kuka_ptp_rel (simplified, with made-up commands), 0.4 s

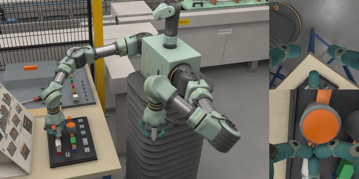R joints 84 14 -99 67 -119 94 55, 587 -74 915, -1 0 -100, -87 50 1, 4, tips 0 -10 133, 9 4 133, -9 5 132. L joints 95 78 -62 131 -128 150 57, 300 371 1159, 0 0 -100, 50 87 0, 47, tips 0 32 146, 27 -16 146, -27 -16 147. Torso joints 427. Base. Camera 805 1203 2027, -37 -74 -56, -90 43 3

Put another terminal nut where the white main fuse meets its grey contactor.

R: PTP_REL {A1 -0.66, A2 -0.13, A3 -0.08, A4 -0.36, A5 -0.19, A6 -0.61, A7 0.13}
R: GRIP(0.0)
L: GRIP(47.1)
